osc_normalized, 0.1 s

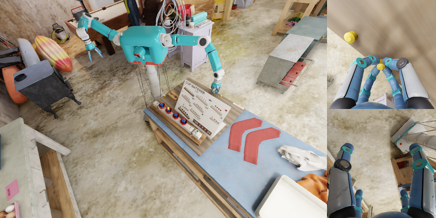R 310 -375 1236, 1 1 -100, 1 100 1, 126, tips 0 -73 123, 72 0 123, 0 72 123, -72 0 123. L 177 750 849, 1 -1 -100, 87 -49 1, 12, tips 0 12 123, 14 0 123, 0 -13 123, -12 0 123. Base. Camera 1203 718 1849, -55 -31 -78, -33 94 -14

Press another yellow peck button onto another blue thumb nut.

[0.000, 0.000, 0.000, 0.000, 0.000, 0.000, -1.00, 0.000, 0.000, 0.000, 0.000, 0.000, 0.000, 0.000, 0.000, 0.000, 0.000, 0.000, 0.000, -0.002, 0.000, 0.011, 0.000, 0.000, 0.000, 1.00, 0.000, 0.000, 0.000, 0.000, 0.000, 0.000, 0.000, 0.000, 0.000, 0.000, 0.000, 0.000, 0.000, 0.000, 0.000]
